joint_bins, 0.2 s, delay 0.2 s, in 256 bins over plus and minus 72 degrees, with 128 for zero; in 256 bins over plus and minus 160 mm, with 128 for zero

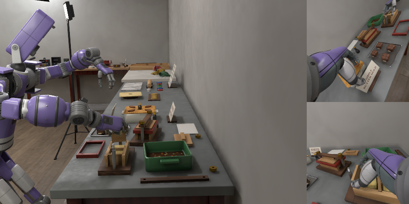R joints 106 70 -90 87 125 -29 8, 598 -283 107, 11 68 -72, 99 -5 10, 37, tips 13 11 124, 15 81 126, 6 45 63, -10 43 56. L joints 108 77 -59 113 95 -75 6, 468 285 218, -1 -1 -100, -85 52 0, 54, tips 15 -12 125, 24 -81 125, 7 -81 125, -10 -40 66. Torso joints 434. Base. Camera 758 -1531 490, -1 98 -20, 100 0 -3

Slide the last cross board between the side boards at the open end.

132 126 125 125 127 123 133 58 128 128 128 128 128 128 128 128 128 128 128 128 128 128 128 128 128 128 128 145 128 128 128 128 128 128 128 128 128 128 128 128 127 128 128 128
